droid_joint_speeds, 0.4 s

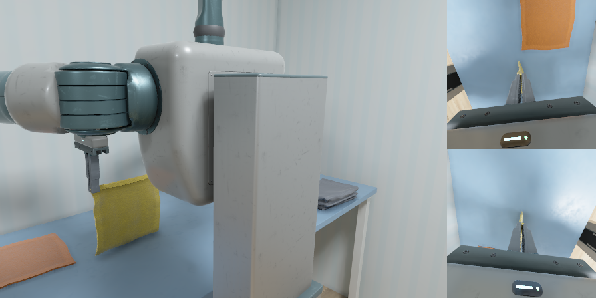R joints 106 33 -116 125 89 -68 -2, 485 -134 235, 2 1 -100, -100 -2 -2, 5. L joints 89 30 -95 124 85 -86 6, 476 92 235, 2 1 -100, 100 2 2, 5. Torso joints 815. Base. Camera -443 455 563, 69 -69 -22, -71 -71 1

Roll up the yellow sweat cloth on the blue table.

[0.12, 0.02, 0.02, 0.31, 0.07, -0.01, 0.34, 0.95, 0.06, -0.01, 0.06, 0.23, 0.13, -0.05, 0.17, 0.95, -0.003, 0.000, 0.000, 0.000]
